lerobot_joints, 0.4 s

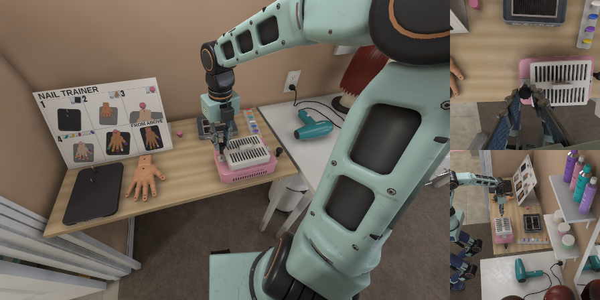R joints 35 18 61 111 -17 61 -172, 424 122 157, 0 0 -100, 43 -90 0, 25. Torso joints 224. Base. Camera -2 131 599, 66 -3 -75, -5 -100 0
{"j1.pos": 34.7, "j2.pos": 17.7, "j3.pos": 60.6, "j4.pos": 111.0, "j5.pos": -17.4, "j6.pos": 61.4, "j7.pos": -172.3, "grip.pos": 18, "t1.pos": 224.5, "forward.pos": 0.0, "left.pos": 0.0, "turn_left.pos": 0.0}

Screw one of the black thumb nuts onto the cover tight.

{"j1.pos": 34.7, "j2.pos": 17.9, "j3.pos": 60.8, "j4.pos": 111.4, "j5.pos": -17.7, "j6.pos": 60.9, "j7.pos": -171.9, "grip.pos": 15, "t1.pos": 224.3, "forward.pos": -0.2, "left.pos": 0.0, "turn_left.pos": 0.0}
